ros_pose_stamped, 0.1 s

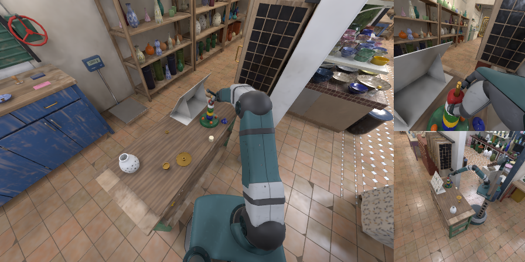R 788 165 226, 20 46 -87, 92 -40 0, 22, tips 16 21 124, 15 72 126, 6 45 62. Base. Head 7 52. Camera 15 182 847, 61 7 -79, 12 -99 0
pose: {position: {x: 0.7877, y: 0.1647, z: 0.2261}, orientation: {x: -0.808, y: -0.529, z: -0.217, w: 0.142}}
gripper: {position: 0.0224}
thumb: {thumb_x: 0.0157, thumb_y: 0.0210, thumb_z: 0.1244}
index: {index_x: 0.0151, index_y: 0.0720, index_z: 0.1256}
middle: {middle_x: 0.0064, middle_y: 0.0448, middle_z: 0.0624}
base: {forward: 0.0000, left: 0.0000, turn_left: 0.000}
head: {pan: 0.119, tilt: 0.903}

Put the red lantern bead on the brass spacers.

pose: {position: {x: 0.7877, y: 0.1648, z: 0.2260}, orientation: {x: -0.808, y: -0.529, z: -0.216, w: 0.142}}
gripper: {position: 0.0461}
thumb: {thumb_x: 0.0157, thumb_y: 0.0029, thumb_z: 0.1260}
index: {index_x: 0.0151, index_y: 0.0937, index_z: 0.1267}
middle: {middle_x: 0.0064, middle_y: 0.0438, middle_z: 0.0681}
